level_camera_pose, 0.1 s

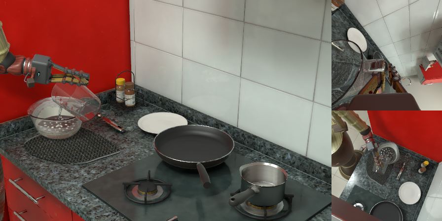R -287 633 1691, 98 21 0, 21 -94 -26, 8. Camera 898, 0 41 91, 100 0 0
R428658673598521500521406474008

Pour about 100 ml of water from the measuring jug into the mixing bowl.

R428658673598521500520405474000
